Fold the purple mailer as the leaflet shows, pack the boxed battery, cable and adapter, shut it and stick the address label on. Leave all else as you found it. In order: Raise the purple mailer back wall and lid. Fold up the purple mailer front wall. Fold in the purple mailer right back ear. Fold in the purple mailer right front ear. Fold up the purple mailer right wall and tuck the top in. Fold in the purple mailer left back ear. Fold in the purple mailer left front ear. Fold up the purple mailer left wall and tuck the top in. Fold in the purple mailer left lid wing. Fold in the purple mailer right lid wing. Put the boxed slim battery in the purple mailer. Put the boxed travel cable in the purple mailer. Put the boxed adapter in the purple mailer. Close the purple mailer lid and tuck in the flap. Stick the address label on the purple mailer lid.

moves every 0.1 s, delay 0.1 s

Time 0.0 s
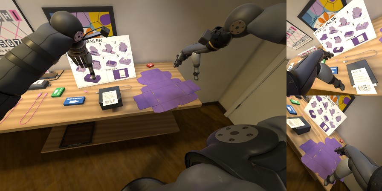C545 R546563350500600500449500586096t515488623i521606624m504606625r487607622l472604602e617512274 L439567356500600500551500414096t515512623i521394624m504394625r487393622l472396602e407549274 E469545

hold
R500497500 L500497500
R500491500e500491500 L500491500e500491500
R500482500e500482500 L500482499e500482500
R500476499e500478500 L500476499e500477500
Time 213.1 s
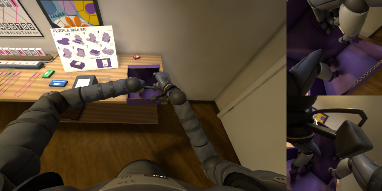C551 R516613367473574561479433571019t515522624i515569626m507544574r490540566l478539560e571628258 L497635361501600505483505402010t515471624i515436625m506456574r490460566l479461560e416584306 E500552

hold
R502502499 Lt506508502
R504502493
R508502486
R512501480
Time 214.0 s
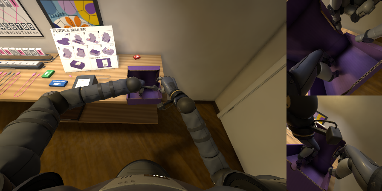C551 R524613356473574562479433571022t515522624i515575626m507544574r490540566l478539560e579628248 L497635361501600505483505402010t515471624i515436625m506456574r490460566l479461560e416584306 E500552

R524499495i500497500
R517500499i500498500
R508500501
hold
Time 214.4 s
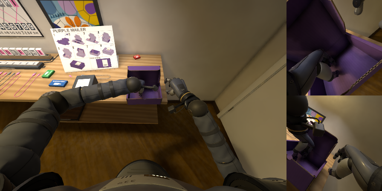C551 R534611353473574561479433571021t515522624i515572626m507544574r490540566l478539560e589625244 L497635361501600505483505402009t515470624i515436625m506456574r490460566l479461560e416584306 E500552

Lt505507502
hold
R501502503
hold
R501502503
R502503503
hold
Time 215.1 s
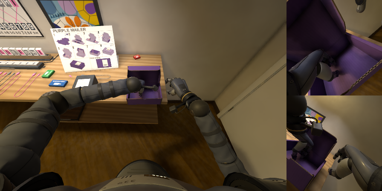C551 R534611352473574561479433571021t515522624i515572626m507544574r490540566l478539560e590625243 L497635361501600505483505402009t515470624i515436625m506456574r490460566l479461560e416584306 E500552

R501502503
hold
hold
R503501505499500499500 L500516498500498501500t505515501i500493500
R508499509497500498500 L500514497500497501500t505517501
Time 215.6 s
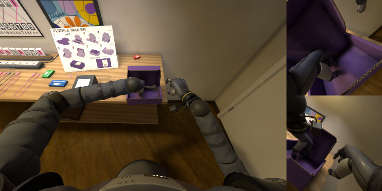C551 R535611353473575561479434572021t515522624i515572626m507544574r490540566l478539560e591625244 L497635361501600505484505401010t515470624i515435625m506456574r490460566l479461560e416584306 E500552

R513498512496499497500 L501510496500496500500t504518501
R516497514495499496500 L502506495501494500500t504518502
R517495515494499496500 L502502494501494500500t504518502
R517495515494499496500 L502499494501494500500t503516501
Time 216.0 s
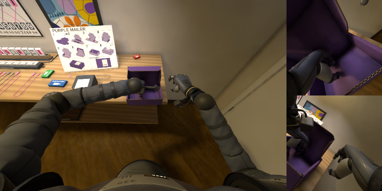C552 R540610357476579556475439575021t515522624i515572626m507544574r490540566l478539560e596621248 L497635359501600506491506401020t517478624i515429625m506456574r490460566l479461560e417585305 E500552

R517495514494499495500 L501496496501493501500t501511501
R518495514494499495500 L502493497501493501500t499504500
R517493511494499496500 L502492500504495500500t497491500
R514492507494499496500 L503495502507497500500t497488499
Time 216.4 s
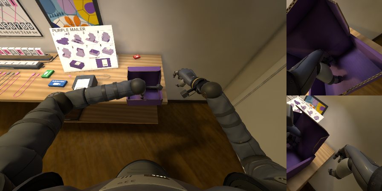C552 R548608363481586548470448580021t515522624i515572626m507544574r490540566l478539560e603614258 L498632357500600507500507400033t518491625i515429625m506456574r490460566l479461560e420585305 E500552

R511490502493499496500 L503499505511498500500t498489499
R510488499493500497500 L504502508514499500500t499494499e504504499
R510488497492500497500 L505503511514500500500e504503500
R509488496492500497500 L504503514512500500500
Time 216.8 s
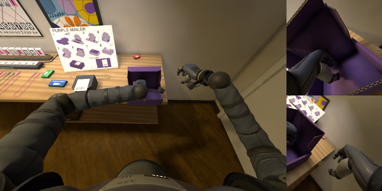C552 R553604363485591539467458585021t515522624i515572626m507544574r490540566l478539560e608607264 L499632361499597524502524403021t516479624i515429625m506456574r490460566l479461560e421587305 E500552

R509488496492500497500 L501502519508500500500
R508487497492500497500 L500501524504500500500
R508488497492500497500 L499500527
R508488496493500497500 L499500525
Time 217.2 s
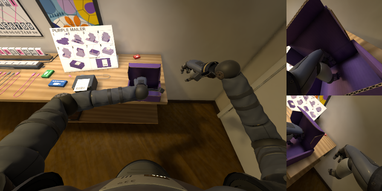C552 R557598361490595528465470589021t515522624i515572626m507544574r490540566l478539560e611601269 L500632370499594533502534406020t515478624i515429625m506456574r490460566l479461560e423587305 E500552

R507488495494500498500 L499498517499500500500
R505489494496501499500 L500494507498500500500e502491505
R502489493498501499500 L500486494497500500500
R500489492500501500500 L499479482496500500500
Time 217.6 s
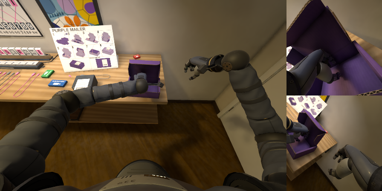C552 R560593358492598520466478591021t515522624i515572626m507544574r490540566l478539560e613596273 L500630375499595531502531405020t515478624i515429625m506456574r490460566l479461560e425584307 E500552

R498490491501502500500 L496471478496500500500
R498491490501502500500 L492465479497500500500
R498490491502501500500 L485463480498502500500e478483500
R498490491502501501500 L475465481499503500500e469481496
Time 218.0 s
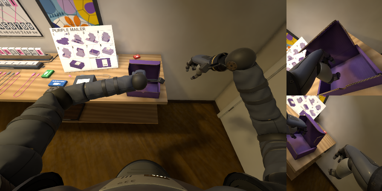C552 R560589355493597522468477592021t515522624i515572626m507544574r490540566l478539560e614595273 L497617367500596527502527404020t515478624i515429625m506456574r490460566l479461560e421581308 E500552

R498491491501502501500 L466467482499504500500
R497490491501502500500 L459469482500506500500
R498490491501502500500 L456470482501506500500
R498490491501502501500 L456471482501506500500e452480473
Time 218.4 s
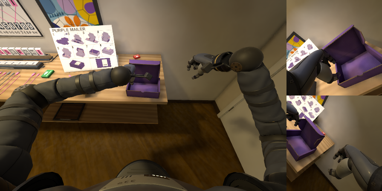C552 R559585351492597525470474592021t515522624i515572626m507544574r490540566l478539560e615594273 L482603359502596527495527404020t515478624i515429625m506456574r490460566l479461560e404573303 E500552

R498490491502501501500 L457470482500506500500e452477469
R498490491502501500500 L457470482500506500500
R498491490501501500500 L457471482501506500500
R498490491501502500500 L456470482501506500500
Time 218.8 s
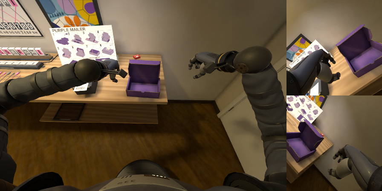C552 R558580346492596527473472592021t515522624i515572626m507544574r490540566l478539560e616593272 L461589350505596529485529406020t515478624i515429625m506456574r490460566l479461560e380562285 E500552

R498490491501502501500 L457471482500507500500
R498490491501501501500 L460472483501506500500
R499493493501501500500 L469478487501505500500
R500495496 L479485491
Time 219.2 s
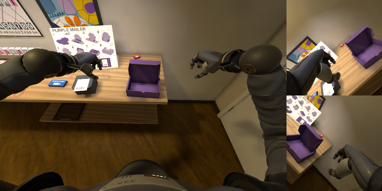C552 R557576343492595529475470592021t515522624i515572626m507544574r490540566l478539560e616592273 L446578344507595530478531407020t515478624i515429625m506456574r490460566l479461560e369556270 E500552

R500498499 L489492496
L497498500500501500500
hold
hold
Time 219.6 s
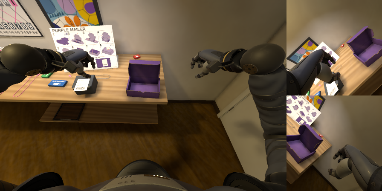C552 R557575343492595529475470592021t515522624i515572626m507544574r490540566l478539560e616591273 L442575342508595530475531408020t515478624i515429625m506456574r490460566l479461560e366554262 E500552

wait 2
R500499499 L500500499
R499498498 L500499498
R499498497
L500499498
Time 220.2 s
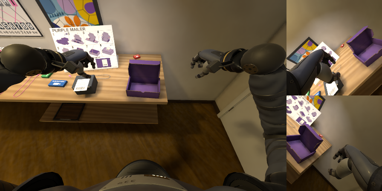C552 R557575342492595529475470592021t515522624i515572626m507544574r490540566l478539560e616591274 L442575342508595530475531408020t515478624i515429625m506456574r490460566l479461560e366554262 E500552

L500500499
hold
hold
Lt500501501i500497501m500500501
Lt499509502i501488502m499500513
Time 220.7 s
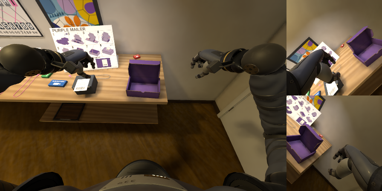C552 R557575342492595529475470592021t515522624i515572626m507544574r490540566l478539560e616591274 L442575342508595530476531408020t515478624i515429625m506456574r490460566l479461560e366554261 E500552

Lt499521502i502480502m498487535
Lt500529499i506473499m498458547
Lt501525497i506480498m498439536
Li506485497m502456516
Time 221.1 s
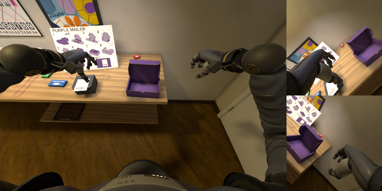C552 R557575342492595529475470592021t515522624i515572626m507544574r490540566l478539560e616591274 L442575342508595530475531408069t515502626i519404627m504433618r490460566l479461560e366554261 E500552

Lm502474501
Lt500502499m502491499
hold
Rt500499501i500502500m499500501
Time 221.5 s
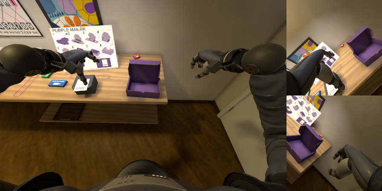C552 R557575342492595529475470592021t515522624i515572626m507544574r490540566l478539560e616591274 L442575342508595530475531408096t515512623i524394624m506394625r490460566l479461560e366554261 E500552

Rt500491502i500511502m499500512
Rt500482502i503519502m498515536
Rt500473499i507525499m498544547
Rt501477498i506517498m500555536
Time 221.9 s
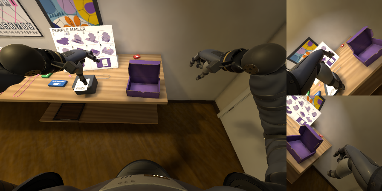C552 R557575342492595529475470592043t515510626i516587628m505548600r490540566l478539560e616591274 L442575342508595530475531408096t515512623i524394624m506394625r490460566l479461560e366554261 E500552

Rt500484497i506514497m502543515
Rt500491498i503507499m502522502
Ri502505499m501512500
Ri501502499
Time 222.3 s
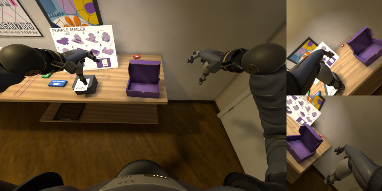C552 R557575342492595529475470592096t515489623i523605625m506600625r490540566l478539560e616591274 L442575342508595530475531408096t515512623i524394624m506394625r490460566l479461560e366554261 E500552

hold
hold
Ri500503499e503498498
Re512487494
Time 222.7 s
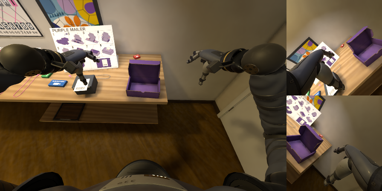C552 R557575342492595529475470592096t515488623i524602626m506606625r490540566l478539560e616591274 L442575342508595530475531408096t515512623i524394624m506394625r490460566l479461560e366554261 E500552

Re521475491
Re523470489
Re521469489
Re517470490
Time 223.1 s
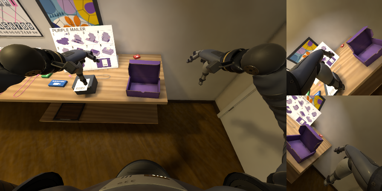C552 R557575342493595529475470592096t515488623i524604625m506606625r490540566l478539560e625579270 L442575342508595530475531408096t515512623i524394624m506394625r490460566l479461560e366554261 E500552

Re514473491
Re510480493
hold
hold
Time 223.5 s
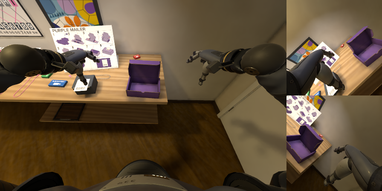C552 R557575342493595529475470592096t515488623i524604625m506606625r490540566l478539560e629571267 L442575342508595530475531408096t515512623i524394624m506394625r490460566l479461560e366554261 E500552

hold
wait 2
B501500504
B502500510
B504500518
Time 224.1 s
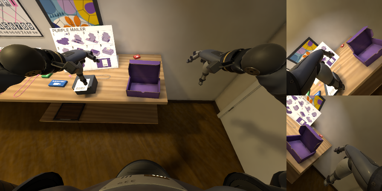C552 R557575342492595529475470592096t515488623i524604625m506606625r490540566l478539560e629571267 L442575342508595530475531408096t515512623i524394624m506394625r490460566l479461560e366554261 E500552

B505500525
R499500501 L498500500 B506500531
B508500537
R499500500 B510500543
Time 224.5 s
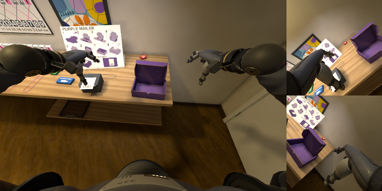C552 R557575342492595529475470592096t515488623i524604625m506606625r490540566l478539560e629571267 L442575342507595530475531408096t515512623i524394624m506394625r490460566l479461560e366554261 E500552

B511500549
R499500501 B511501555
B512501560
L499500499500499500500 B514501564
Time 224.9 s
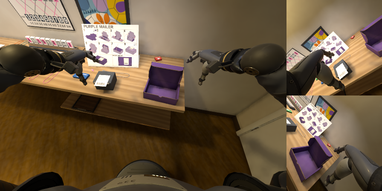C552 R556575342492595529475470592096t515488623i524604625m506606625r490540566l478539560e629571267 L442575341507595530475531408096t515512623i524394624m506394625r490460566l479461560e365554261 E500552

B515501568
B516501573
L499500500 B516501576
B517501578
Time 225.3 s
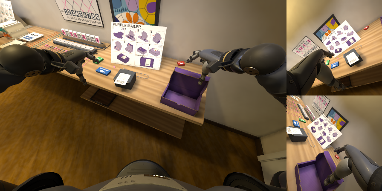C552 R556575342492595529475470592096t515488623i524604625m506606625r490540566l478539560e629571267 L442575341507595530476531408096t515512623i524394624m506394625r490460566l479461560e365554261 E500552

B517501581
R499500500 B518502583
B518502585
B518502584
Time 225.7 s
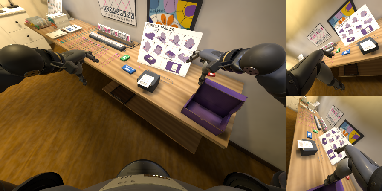C552 R556575342492595529475470592096t515488623i524604625m506606625r490540566l478539560e629571268 L441575341507595530476531408096t515512623i524394624m506394625r490460566l479461560e365554261 E500552

B518502583
B518502583
B518502583
B517502581
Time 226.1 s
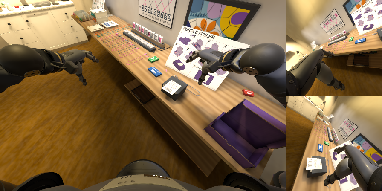C552 R556575342492595529475470592096t515488623i524604625m506606625r490540566l478539560e629571268 L441575341507595530476531408096t515512623i524394624m506394625r490460566l479461560e365554261 E500552

B517502578
B516502575
B515502572
B515502569
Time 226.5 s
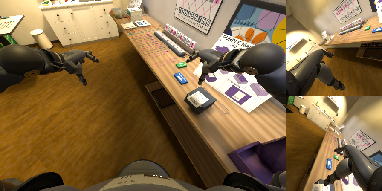C552 R556575342492595529475470592096t515488623i524604625m506606625r490540566l478539560e627571272 L441575341507595530476531408096t515512623i524394624m506394625r490460566l479461560e364554258 E500552

B514501565
B513501560
B512501556
R501499499 B511501551
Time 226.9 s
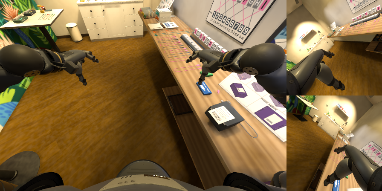C552 R556575342492595529475470592096t515488623i524604625m506606625r490540566l478539560e628571271 L441575341507595530476531408096t515512623i524394624m506394625r490460566l479461560e365554259 E500552

L501500500 B509501545
B508501539
R501500499 B506501532
B505501526
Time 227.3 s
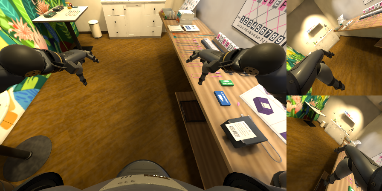C552 R556575342492595529475470592096t515488623i524604625m506606625r490540566l478539560e629571269 L442575342507595530476531408096t515512623i524394624m506394625r490460566l479461560e365554260 E500552

B504501520
B503501513
R501500499 L501500500500501500500 B501501506
B502501497
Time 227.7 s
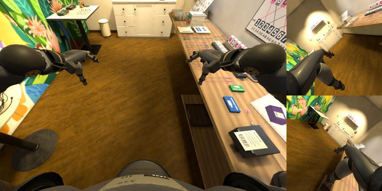C552 R557575342492595529475470592096t515488623i524604625m506606625r490540566l478539560e629571267 L442575342507595530476531408096t515512623i524394624m506394625r490460566l479461560e366554261 E500552

B506501485
B512501470
R501501502 L502501503 B517500456
B522500442
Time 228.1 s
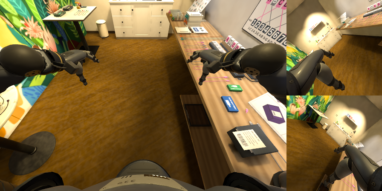C552 R557575342493595529475470592096t515488623i524604625m506606625r490540566l478539560e631571266 L442575342508595530476531408096t515512623i524394624m506394625r490460566l479461560e367554265 E500552

R502501501 B525499432
L501499500 B528498423
R502500499 L502499500 B530498417
B532498416
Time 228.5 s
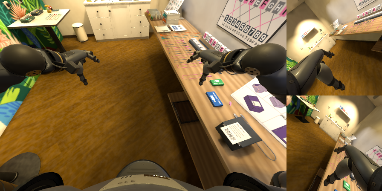C552 R557575342493595529475470592096t515488623i524604625m506606625r490540566l478539560e630571267 L442575342508595530475531408096t515512623i524394624m506394625r490460566l479461560e366554262 E500552

R501501500500501500500 B532497416
R500500500 B531497418
B529497424
L500499499500500500500 B526498433
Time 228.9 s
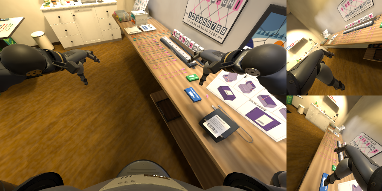C552 R557575341493595529476470592096t515488623i524604625m506606625r490540566l478539560e630570266 L443575342508595530475531408096t515512623i524394624m506394625r490460566l479461560e366554262 E500552

B522498443
L499499498 B517498455
R499499499 B512499469
R498499499 L498499498 B507499485
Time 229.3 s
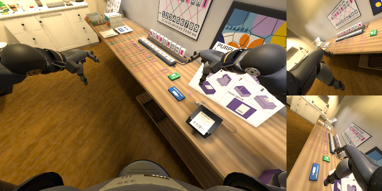C552 R557575341493595529476470592096t515488623i524604625m506606625r490540566l478539560e630570266 L443575342508595529475530408096t515512623i524394624m506394625r490460566l479461560e366554262 E500552

R497499499500499500500 L497500498
hold
hold
R501500500
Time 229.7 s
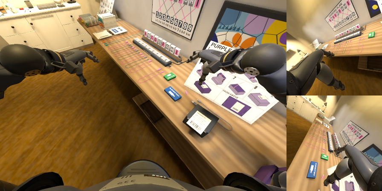C552 R557575342492595529475470592096t515488623i524604625m506606625r490540566l478539560e629571267 L442575342508595529476530408096t515512623i524394624m506394625r490460566l479461560e366554261 E500552

hold
hold
hold
hold
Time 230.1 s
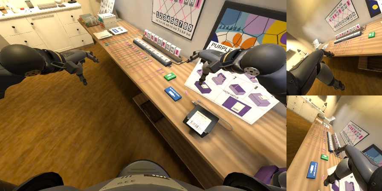C552 R557575342492595529475470592096t515488623i524604625m506606625r490540566l478539560e629571267 L442575342508595530475531408096t515512623i524394624m506394625r490460566l479461560e366554261 E500552

hold
hold
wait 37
R500503505499499500500t500504501i500496501m500496500 L509503502499502500500t500490501i500504501m500505500
R499508512499498499500t500512502i500488501m500488500 L520508504499504501500t500489501i500512501m500512500
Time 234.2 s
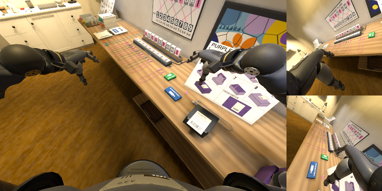C552 R557575342492595529475470592096t515488623i524604625m506606625r490540566l478539560e629571267 L442575342508595530475531408096t515512623i524394624m506394625r490460566l479461560e366554261 E500552

R498514520498497499500t500509501i500489500m500488500 L533514507498506502500t500490501i500507501
R498517526497495499500t500506500m500495500 L544517509497508502500i500505500m500506500
R498519529496495498500t500503500i500500499m500496500 L549519509496510503500t500496501
R498519529496495498500m500498500 L550519509496510503500t500499500i500503500m500501500
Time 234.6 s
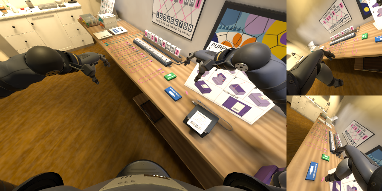C552 R556581351492597525469474592080t515498624i523592625m506595625r490540566l478539560e625575273 L458582345508596525465526410081t515501624i524404626m506405625r490460566l479461560e375559279 E500552

R497519528497495498500t500507501i500497501m500495500r500500499l500500499 L550519509497510502500e533509540
R497519528497495498500t500502500i500498500m500499500r500500499 L550519509497510502500e533508536
R497519528497495498500t500507500i500496500m500497500r500500498l501500498 L550519509497510502500e537508534
R498519529497495499500t500498499i500502499m500501500r500500501l501500500 L551519509497510502500
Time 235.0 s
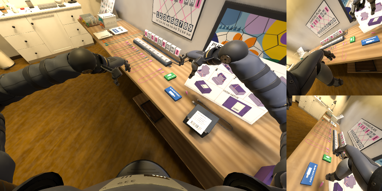C552 R555589362494598519462480590073t515503625i523590626m506591625r490540565l478539559e620578279 L477589348508598519452520415079t516500624i524406626m506406625r490460566l479461560e386562292 E500552

R498520529497495499500r500500501 L551519509497510502500
R497519528497494498500l500500501 L550519509497509502500
R497519528497495498500 L550519509497509502500
R497519528496495498500 L550519508497510502500e543504519
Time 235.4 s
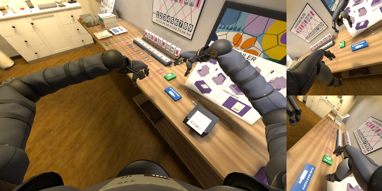C552 R554597374495599513454486588076t515502624i523592625m506592625r490540566l479539559e613580287 L499598352506599513440514422079t516500624i524406626m506406625r490460566l479461560e404566305 E500552

R497519529497495498500 L550519509497510502500
R497519529497495498500 L550519509497510502500
R498519529497495498500 L550519509497510502500
R497519528497495498500 L549519509497510502500
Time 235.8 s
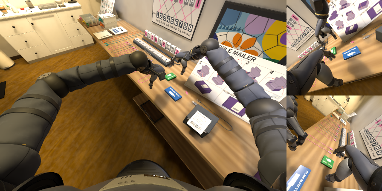C552 R553606387497600507447493585076t515501624i523592625m506592625r490540566l479539559e603580295 L521606356504600506428507431079t516500624i524406626m506406625r490460566l479461560e425568313 E500552

R497519528497495498500 L549519509497509502500
R497518527497495498500 L547518509498509502500e551500500
R498514521498496499500 L537514507498507501500e541494499
R499509514499498499500 L525509505499505500500e529492499
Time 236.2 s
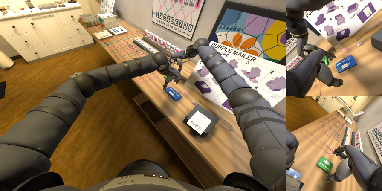C552 R551615399499600501440499580076t515501624i523592625m506592625r490540566l479539559e589577305 L542615359500600501418501442079t516500624i524406626m506406625r490460566l479461560e448569314 E500552

R499504507 L512503503e513495499
L503500501
hold
hold
